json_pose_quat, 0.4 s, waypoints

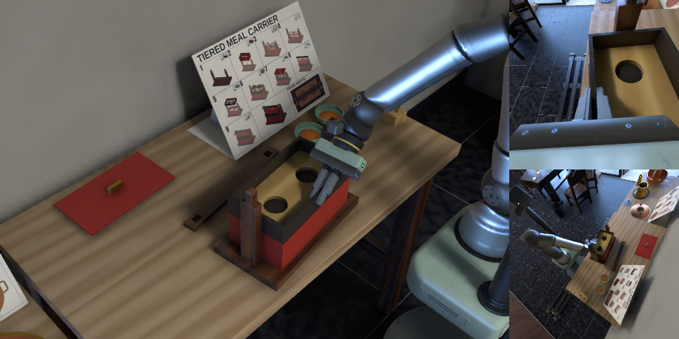R 315 330 929, -11 76 -64, 99 14 0, 8. Base. Camera -251 1079 1849, 53 -52 -67, -69 -72 1
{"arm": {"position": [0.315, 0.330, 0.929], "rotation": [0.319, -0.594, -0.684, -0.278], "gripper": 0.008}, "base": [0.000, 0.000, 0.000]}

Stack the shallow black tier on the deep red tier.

{"arm": {"position": [0.315, 0.330, 0.927], "rotation": [0.317, -0.592, -0.685, -0.281], "gripper": 0.000}}
